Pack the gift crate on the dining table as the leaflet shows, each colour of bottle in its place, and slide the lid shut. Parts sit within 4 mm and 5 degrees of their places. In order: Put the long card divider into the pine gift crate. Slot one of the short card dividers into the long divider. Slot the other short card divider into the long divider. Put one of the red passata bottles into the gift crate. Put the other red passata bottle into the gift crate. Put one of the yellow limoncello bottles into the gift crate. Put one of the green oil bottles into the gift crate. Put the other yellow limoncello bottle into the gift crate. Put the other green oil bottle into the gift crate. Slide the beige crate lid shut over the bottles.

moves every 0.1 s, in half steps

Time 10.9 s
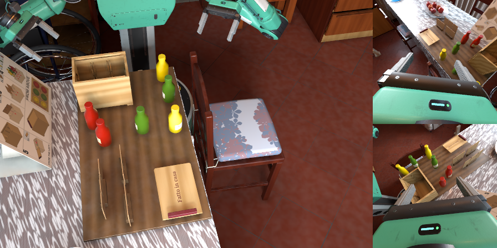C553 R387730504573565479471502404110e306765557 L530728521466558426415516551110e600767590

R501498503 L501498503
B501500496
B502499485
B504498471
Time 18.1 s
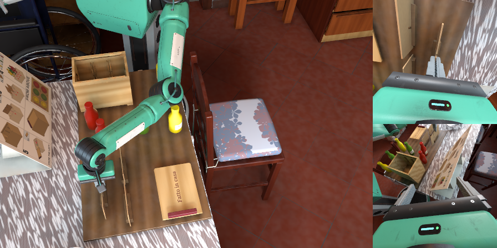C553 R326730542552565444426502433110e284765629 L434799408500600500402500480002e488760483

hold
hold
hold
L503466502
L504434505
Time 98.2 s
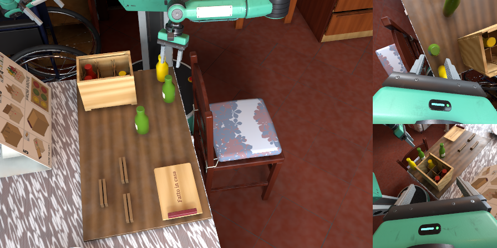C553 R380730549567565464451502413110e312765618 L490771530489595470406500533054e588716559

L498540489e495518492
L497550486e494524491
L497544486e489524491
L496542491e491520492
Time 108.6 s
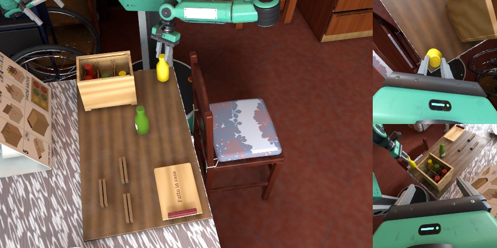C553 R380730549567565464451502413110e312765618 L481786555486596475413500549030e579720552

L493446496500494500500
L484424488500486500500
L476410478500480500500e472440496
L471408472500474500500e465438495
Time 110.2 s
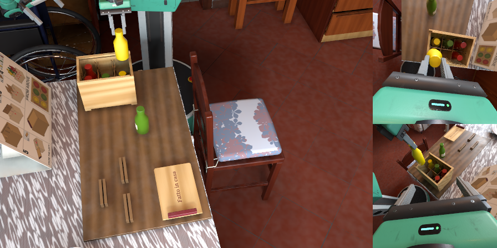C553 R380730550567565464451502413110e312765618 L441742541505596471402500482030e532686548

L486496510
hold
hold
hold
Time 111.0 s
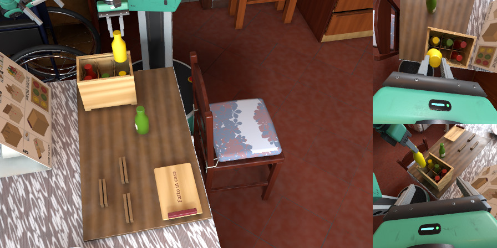C553 R380730550567565464451502413110e312765618 L440746541506595471402500481030e529687547

L502566504
L502574504
L501576503
L502576504
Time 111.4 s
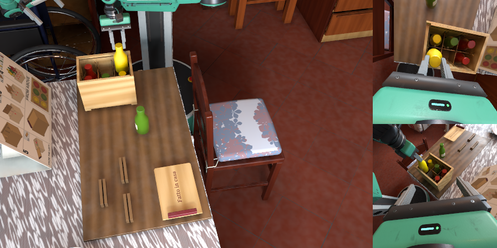C553 R380730549567565464451502413110e312765618 L439763541506595471402500481030e528694544

L502576504
L502570504502500501500
L502562504
L502548504
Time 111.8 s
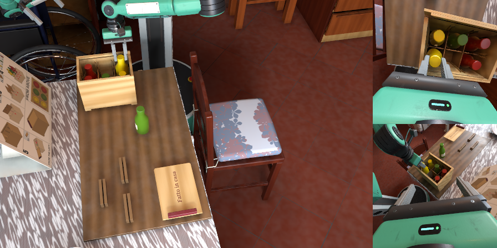C553 R380730549567565464451502413110e312765618 L440778541505596471402500481030e526702541

L501536503
L501528503e489510498
L502522504e492512497
L502512504e497510498
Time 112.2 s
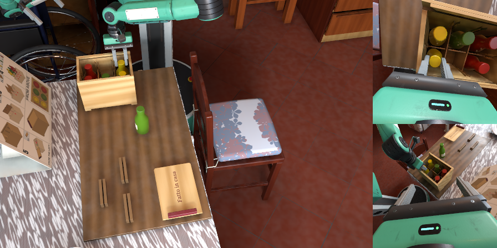C553 R380730550567565464451502413110e312765618 L439784542505596471402500481030e524706541

Le498504499
hold
hold
L502496501500500500500
hold
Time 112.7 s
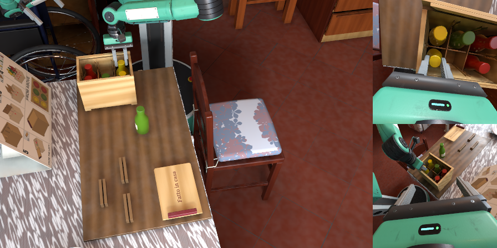C553 R380730549567565464451502413110e312765618 L439784542506596471402500481030e524706541

hold
hold
L503498502500500500510
L503498502500500500505
L502496501
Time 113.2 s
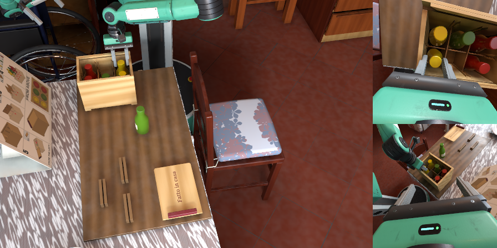C553 R380730550567565464451502413110e312765618 L439784542506596471402500481035e524706541

L501468503
L502434501
L513428483500506500500
L525444457499514502500
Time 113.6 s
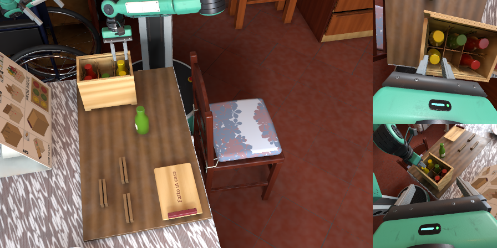C553 R380730550567565464451502413110e312765618 L440774540505596471402500483035e527701542

L536464433499522502500
L543476418497526501519
L546486413497528501500
L545492415496528502500
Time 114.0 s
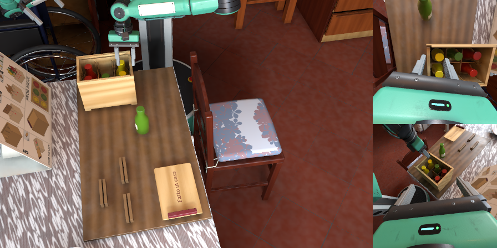C553 R380730549567565464451502413110e312765618 L448768524499595470400499500054e541701543

L545496415494528501500
L546500413494528501500e549516505
L546504413494528501500
L546506413494526501500
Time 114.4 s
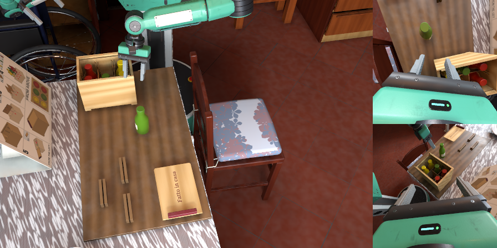C553 R380730549567565464451502413110e312765618 L457769505492595468402499521054e552705544

L542510423494524501500
L536510433494522501500
L527508451496516500500
L519506467496510500500
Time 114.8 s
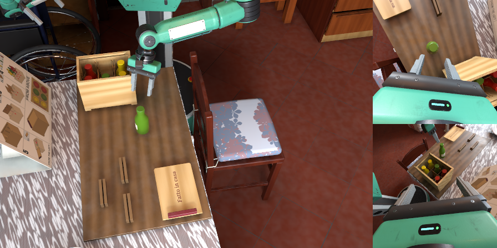C553 R380730549567565464451502413110e312765618 L465771491487594467407499536054e558710544

L511502483497506501500
hold
hold
hold
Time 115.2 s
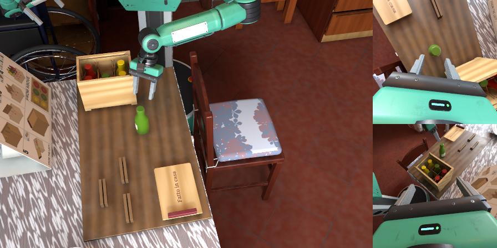C553 R380730550567565464451502413110e312765618 L466772488486593467408500538054e559711544

hold
L498518496
L495538490
L492548486
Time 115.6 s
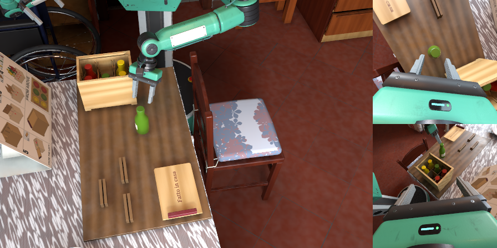C553 R380730550567565464451502413110e312765618 L465777487486593467408500538054e558713543

L492544486
L495540490
L496534491
L497528493e483512494
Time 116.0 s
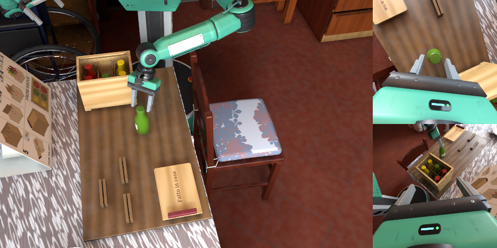C553 R380730550567565464451502413110e312765618 L463785484486593467408500538054e555719542

L497522493
L498510496
L500504500
hold
L503498502500500500460
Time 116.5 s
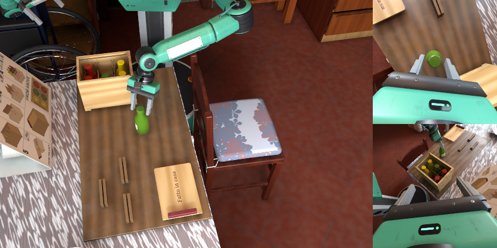C553 R380730550567565464451502413110e312765618 L463788483486593467408500538054e553719541

L503498502500500500460
L501498503500500500460
L501498503
hold
L503496502500500500460
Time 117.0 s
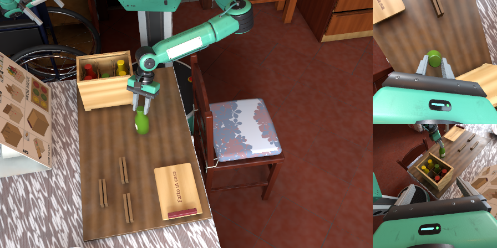C553 R380730549567565464451502413110e312765618 L463788483486593467408500538030e553719541

L503496502500500500490
L502496501498500499490
L502498501498500499490
hold
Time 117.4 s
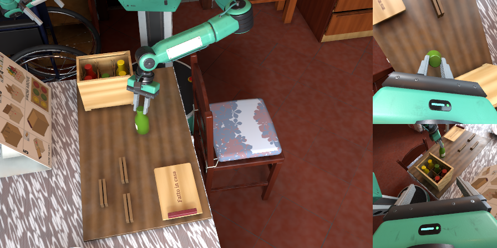C553 R380730550567565464451502413110e312765618 L463788483486593467408500538030e553719541

hold
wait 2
L502486504
L501470503
L496442510499498502500
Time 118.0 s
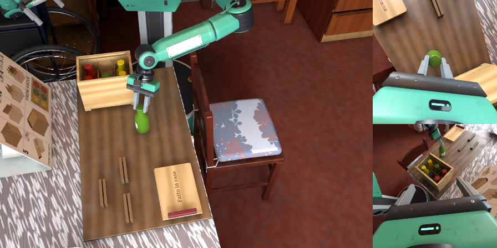C553 R380730549567565464451502413110e312765618 L463784483487593467408501538030e553718542

L490418520499494502500
L483404530500490500500
L479400534500488500500
L476400537500488500500
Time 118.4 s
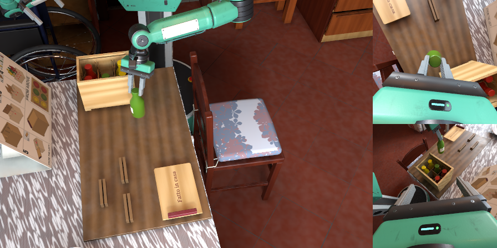C553 R380730550567565464451502413110e312765618 L459765489489593466405500531030e552709543

L477400535500488500500
L477400535500488500500e475444510
L475402539500488500500e471442512
L470410547500486500500e464444512
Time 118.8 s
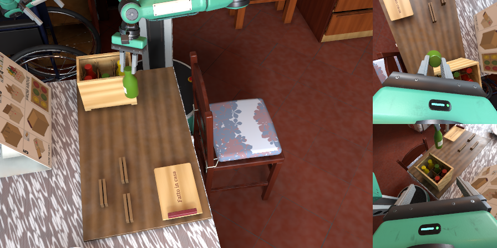C553 R380730549567565464451502413110e312765618 L453745497492594466403500523030e547697545

L462422559500486500500e461450513
L453444570499486502500e456458510
L445466579499486502500e450466508
L444488585500486500500e444474507
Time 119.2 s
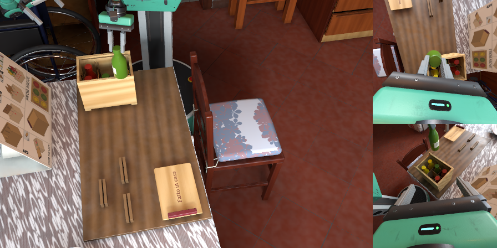C553 R380730550567565464451502413110e312765618 L442736511495593465401500512030e538687548

L443500587500488500500e439480506
L441510588500488500500e437484505
L443514587500488500500e434486508
L448516578500490500500
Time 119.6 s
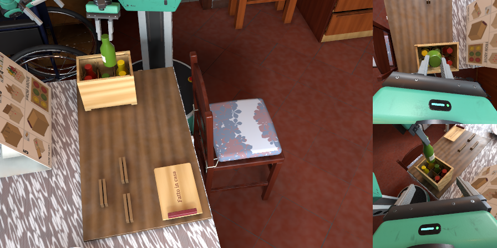C553 R380730550567565464451502413110e312765618 L430739529499593464400500503030e525683549

L457518568500490500500
L469514549499492502500
L481508533
L494502517500498500500
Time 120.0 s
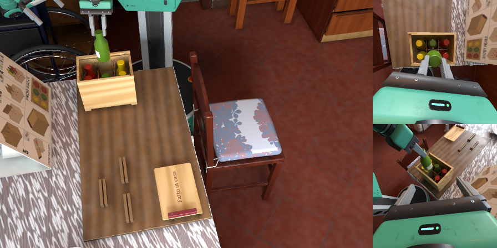C553 R380730549567565464451502413110e312765618 L423742538500593464400500499030e516682550

L500498507
hold
hold
L501512503
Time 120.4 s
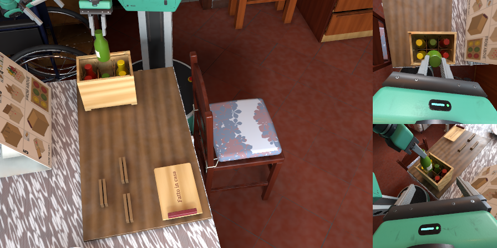C553 R380730549567565464451502413110e312765618 L423742538501593464400500499030e516682551

L500530504
L500552504
L501564503
L503574502
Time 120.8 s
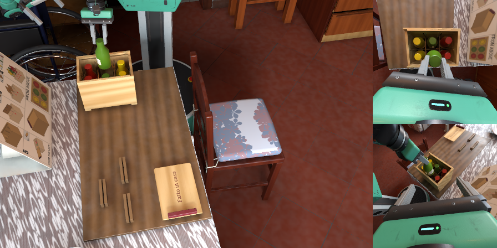C553 R380730549567565464451502413110e312765618 L423754538501593464400500499030e514687548

L502576504
L502576504
L502574504
L502568504
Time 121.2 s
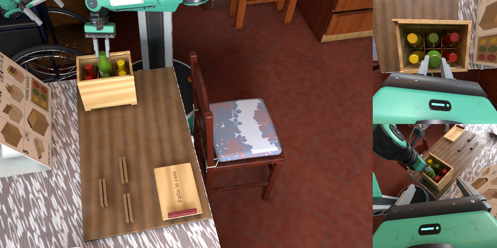C553 R380730549567565464451502413110e312765618 L423771538500593464400500499030e512694545

L502562504
L501548503
L501536503
L502526504
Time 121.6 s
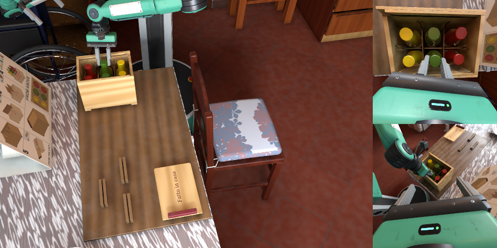C553 R380730549567565464451502413110e312765618 L422781538501593464400500499030e510701544

L503522502
L503512502
hold
L501498503
hold
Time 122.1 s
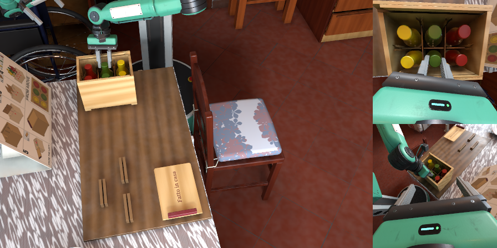C553 R380730550567565464451502413110e312765618 L423784538501593464400500499030e509702543

L501500503500500500510
L502500501500500500505
hold
hold
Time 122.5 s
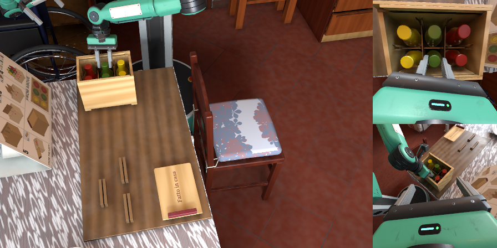C553 R380730550567565464451502413110e312765618 L423784538501593464400501499035e509702543

hold
hold
L502490504
L501456503e506474506
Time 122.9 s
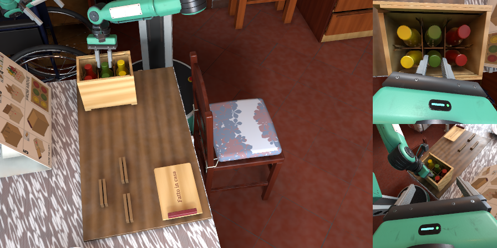C553 R380730549567565464451502413110e312765618 L423783538501593464400500499035e509702543

L507424500e515458510
L534426488499506497500e542460505
L563450476500514496500e568472501
L586472465502520494500e589484497
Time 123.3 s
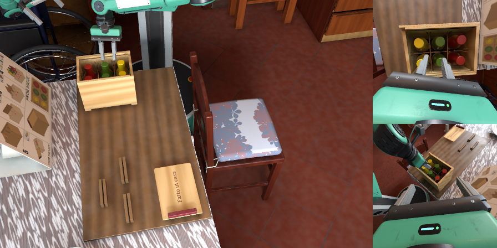C553 R380730550567565464451502413110e312765618 L431770535500593464400502505035e518694545

L598484461501524491505
L603488461499524490500
L603488461499524490500
L601488460500524488500
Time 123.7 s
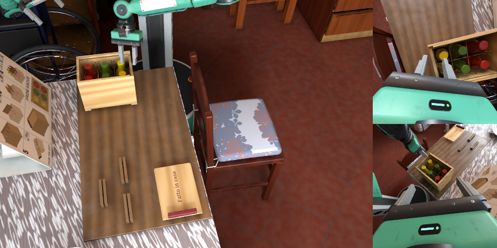C553 R380730550567565464451502413110e312765618 L452768526500593464403509523040e539693545

L602490458502524489500
L601490460501522491500
L604490459501522491500e593502528
L603488461499524490500
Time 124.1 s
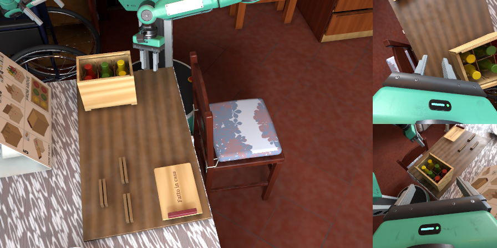C553 R380730549567565464451502413110e312765618 L473766517501594465409516539040e560694550

L601486460499524490500
L602488458499524490500
L602490458501524491500
L604488459501524491500e573512542
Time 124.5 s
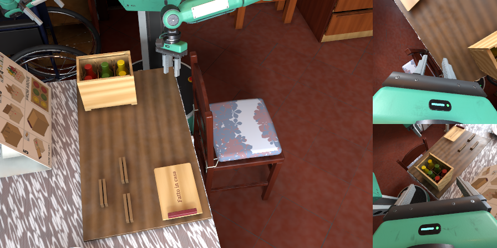C553 R380730549567565464451502413110e312765618 L495764508501594465419521555040e579696558

L603488461500524488500e564508541
L601488460500524488500e558512539
L601488460499522490500e555516540
L602488458501522491500e551518539
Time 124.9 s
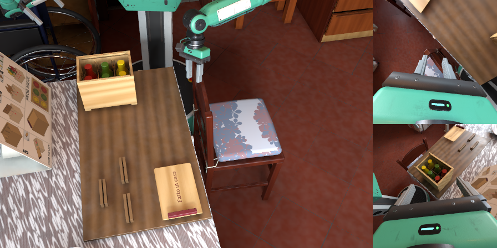C553 R380730549567565464451502413110e312765618 L516762500502594466431526568040e592699567

L602488458501524491500e544518535
L595490463499522490500e536516530
L583492467498520492500e529512525
L562494478499514494500
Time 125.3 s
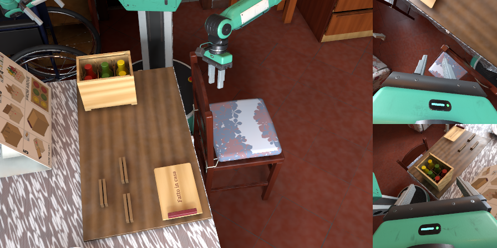C553 R380730550567565464451502413110e312765618 L535760492502594466444529578040e600702574

L543494485500510496500
L520496494
hold
hold
hold
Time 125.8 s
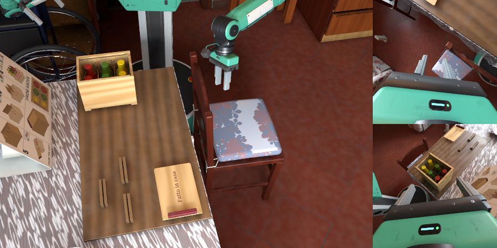C553 R380730549567565464451502413110e312765618 L538760491502594466447530579040e602703576

hold
hold
L499498502
hold
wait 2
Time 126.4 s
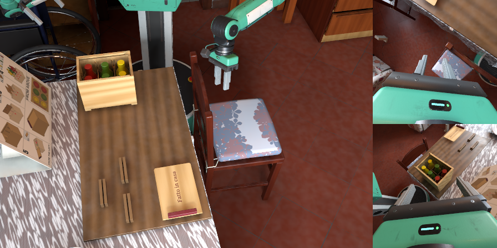C553 R380730549567565464451502413110e312765618 L538760490502594466447530579040e602703576

B503499497
B512496488
B524491474
B536487462
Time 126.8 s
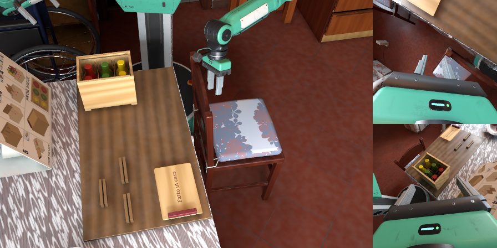C553 R373729548565565461447502415110e309765619 L528759481500594466451530582040e597703566

B545483452
B552480444
B556478440
B556478440
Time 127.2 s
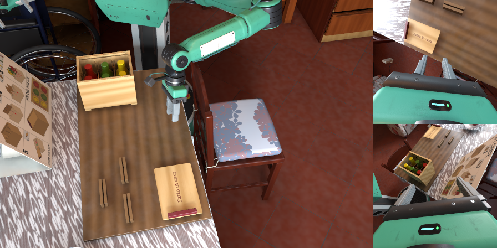C553 R347730542558565451434502425110e296765623 L488760451495594466465530589040e573703526

B552479443
B546481449
B538485459
B527490472
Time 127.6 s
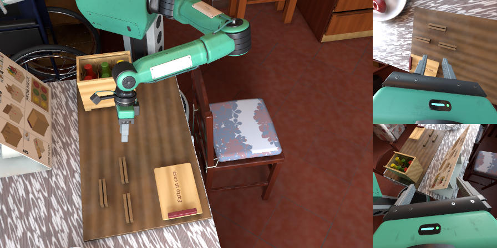C553 R324730542551565443424502435110e285765630 L452760432491594467478530593040e544703493

B513496485
hold
hold
hold
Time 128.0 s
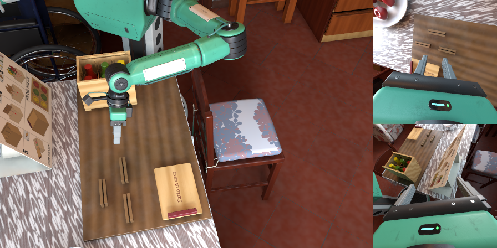C553 R323729543550565442423502436110e283765631 L449759431490594467479530593040e539703488

hold
hold
hold
hold
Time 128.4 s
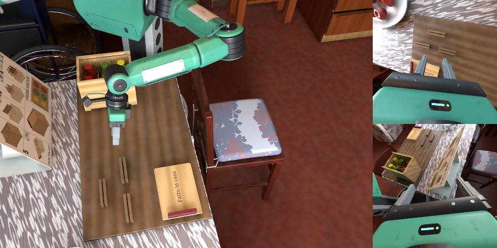C553 R322730542550565443423502436110e283765631 L448760431490594468479530593040e539703487

hold
hold
hold
L521510485
L544522469499500497500
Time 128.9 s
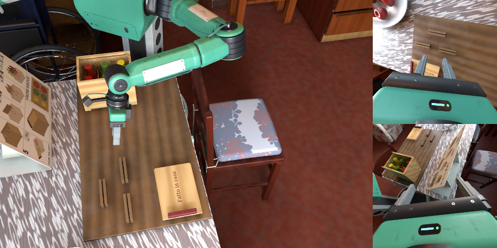C553 R322730542550565443423502436110e283765631 L450760430490594467479530593040e539703488

L566534452500498496500
L573540445499498494500
L580544442
L580544442498500496500e517520506
